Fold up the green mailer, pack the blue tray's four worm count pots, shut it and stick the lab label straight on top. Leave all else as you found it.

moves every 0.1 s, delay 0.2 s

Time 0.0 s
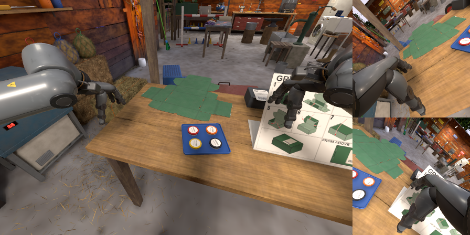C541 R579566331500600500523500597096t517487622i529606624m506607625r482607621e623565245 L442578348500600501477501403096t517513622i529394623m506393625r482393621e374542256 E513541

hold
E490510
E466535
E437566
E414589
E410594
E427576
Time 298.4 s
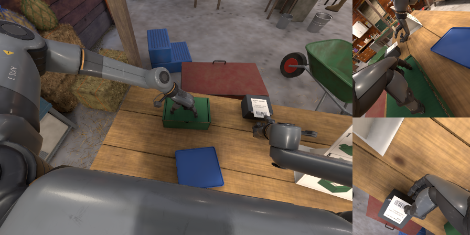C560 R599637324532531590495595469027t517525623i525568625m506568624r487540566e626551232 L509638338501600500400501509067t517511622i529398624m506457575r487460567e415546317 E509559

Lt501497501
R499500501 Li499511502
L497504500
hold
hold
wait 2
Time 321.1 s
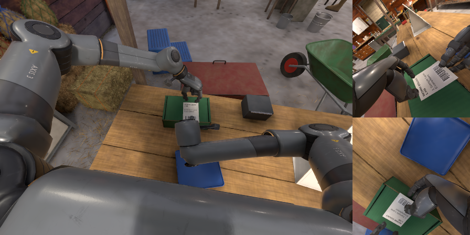C560 R516638325512541590497591459023t517527623i525567624m506567624r487540566e593588279 L518631353499600493400500507017t517477623i526431625m506457575r487460567e426548321 E509559

R500494500
R500495500
hold
R500499500
hold
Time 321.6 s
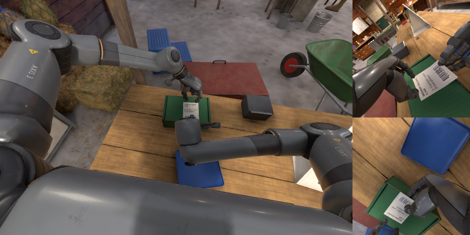C560 R516636325512541590497591459023t517527623i525567624m506567624r487540566e593588279 L518631353499600493400500507017t517477623i526431625m506457575r487460567e426548321 E509559

hold
R500498500
R500497500
R500497501
R500497502
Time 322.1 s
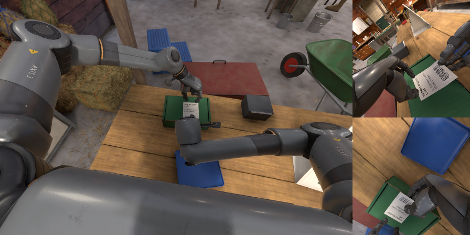C560 R516635325512541590497591459023t517527623i525567624m506567624r487540566e593587280 L518631353499600493400500507017t517477623i526431625m506457575r487460567e426548321 E509559

R500496503
R500496503
R501497504
R501497505
hold
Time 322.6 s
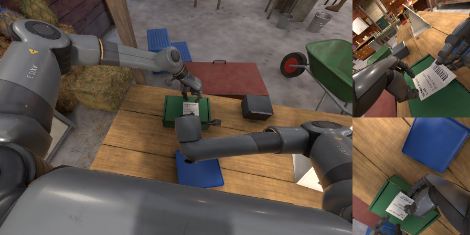C560 R516634326512541590497591459023t517527623i525567624m506567624r487540566e593587280 L518631353499600493400500507017t517477623i526431625m506457575r487460567e426548321 E509559

hold
hold
R500500502497500500500t500501500 L501501496t500506500i500494500
R500500503494500501500t501507498i500497499m500497499r500500499 L501502493t500511500i501489500
R500501504493500501500t500502500i500499500m500499500r500500501 L501502495t500516500i501484500
